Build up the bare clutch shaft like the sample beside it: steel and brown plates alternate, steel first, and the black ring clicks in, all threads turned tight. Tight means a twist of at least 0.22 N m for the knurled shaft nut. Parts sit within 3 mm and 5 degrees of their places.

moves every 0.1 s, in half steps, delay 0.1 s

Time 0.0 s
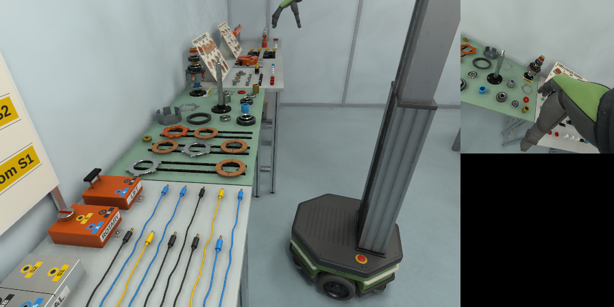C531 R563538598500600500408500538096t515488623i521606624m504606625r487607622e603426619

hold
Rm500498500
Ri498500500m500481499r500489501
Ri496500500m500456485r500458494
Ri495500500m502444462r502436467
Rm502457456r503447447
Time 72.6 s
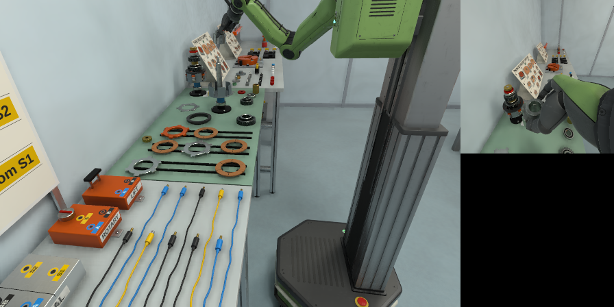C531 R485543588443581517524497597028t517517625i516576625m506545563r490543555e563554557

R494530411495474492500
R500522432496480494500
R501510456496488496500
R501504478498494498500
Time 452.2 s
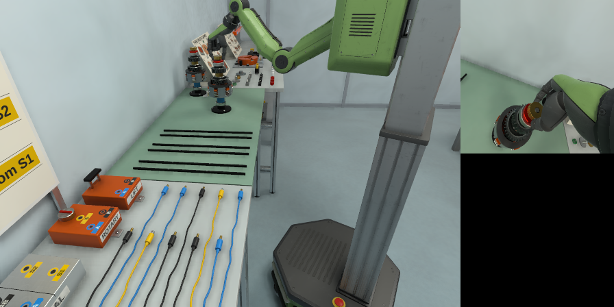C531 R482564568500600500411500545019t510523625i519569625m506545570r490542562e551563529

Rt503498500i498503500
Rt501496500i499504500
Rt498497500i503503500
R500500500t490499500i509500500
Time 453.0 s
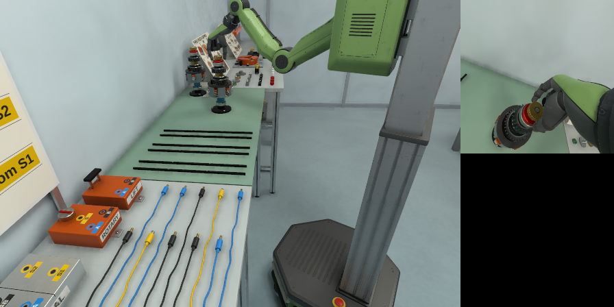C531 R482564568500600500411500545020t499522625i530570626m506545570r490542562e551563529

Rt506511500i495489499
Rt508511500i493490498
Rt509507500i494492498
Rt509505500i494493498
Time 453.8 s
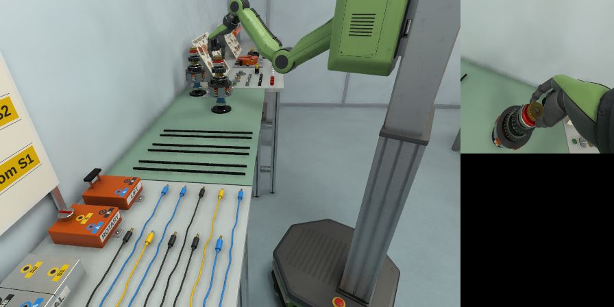C531 R482564568499600500411500545010t499529625i529564626m506545570r490542562e551563529

Rt514507498i491493497
Rt512509498i492492498
Rt510510498
Rt504499500i497502500
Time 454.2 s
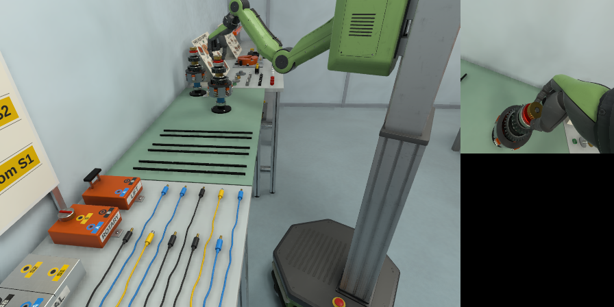C531 R482564568500600500411500545019t511523624i517569625m506545570r490542562e551563529

Rt502496500i499504500
Rt500496500i501504500
Rt494498500i507502500
Rt486502500i514498500
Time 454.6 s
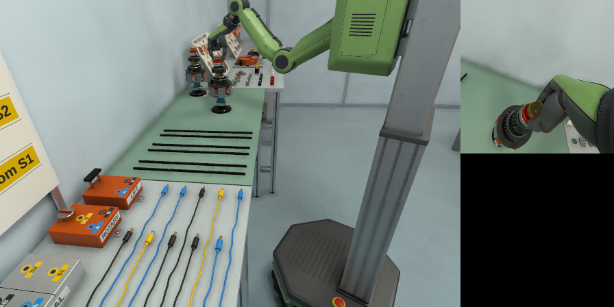C531 R482564568500600500411500545024t515520624i515573625m506545570r490542562e551563529

Rt481507500i517493500
Rt485510500i513491500
Rt494510500i505491500
Rt504511500i498490499
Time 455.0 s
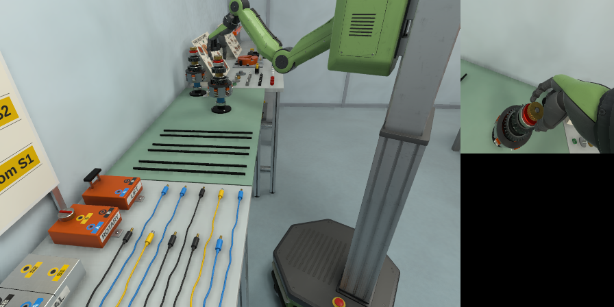C531 R482564568500600500411500545020t499522625i531569626m506545570r490542562e551563529

Rt508512500i494489498
Rt509507500i494492498
Rt509506500
Rt510505500i494493498
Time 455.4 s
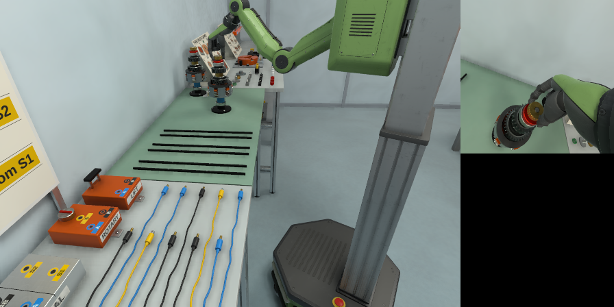C531 R482564568500600500411500545008t497531625i532562626m506545570r490542562e551563529

Rt511505499i493494497
Rt512505499i491495497
Rt514506498i491494497
Rt514507498i491493497
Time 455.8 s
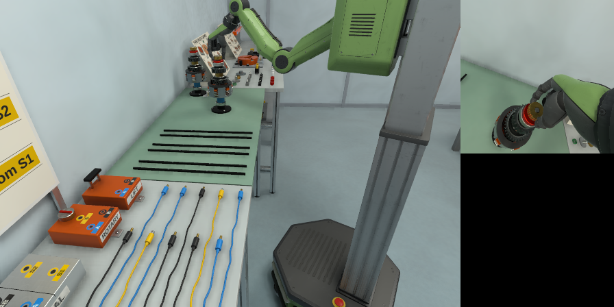C531 R482564568500600500411500545014t501527625i527566626m506545570r490542562e551563529

Rt513509498i493492498
Rt511510498i494491498
Rt506500500i496501500
Rt503497500i498503500
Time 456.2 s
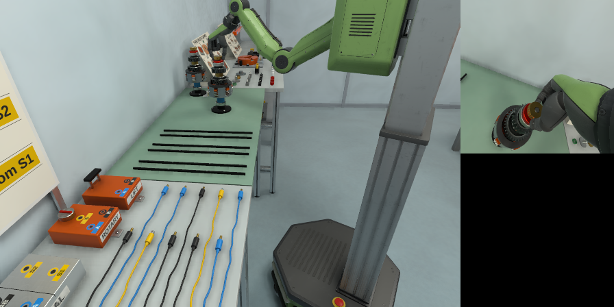C531 R482564568500600500411500545019t511523625i517569626m506545570r490542562e551563529

Rt502496500i500504500
R500500500t497497500i504503500
Rt489500500i511500500
Rt482505500i517495500
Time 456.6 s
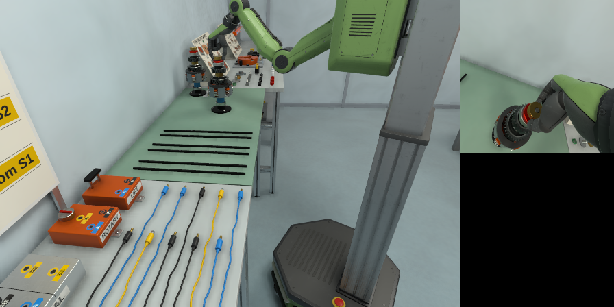C531 R482564568500600500411500545025t515519625i515573626m506545570r490542562e551563529

Rt482509499i516491499
Rt490510499i509491499
Rt500511500i500490499
Rt507511500i494489499
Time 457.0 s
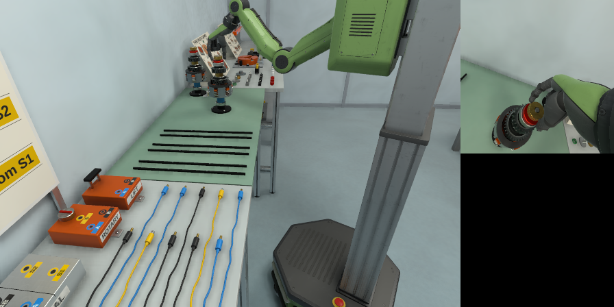C531 R482564568500600500411500545014t495526624i534566625m506545570r490542562e551563529

Rt509510500i494490498
Rt509506500i494493498
Rt509505500
Rt510504500i493494498
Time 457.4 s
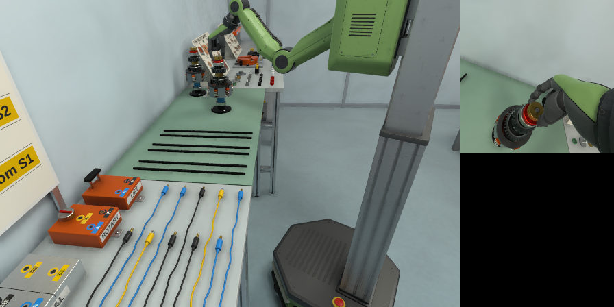C531 R482564568500600500411500545008t498531624i532562626m506545570r490542562e551563529

Rt511505499i492494497
Rt513505498i491494497
Rt514507498i491494497
Rt513508498i492492498
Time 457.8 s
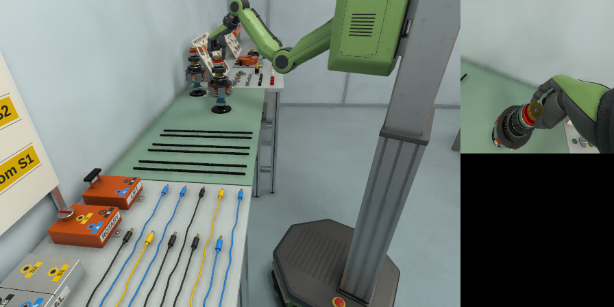C531 R482564568500600500411500545015t503525625i526566626m506545570r490542562e551563529

Rt511510498i493491498
Rt509511498i496491498
Rt504498500i497502500
Rt502496500i499505500
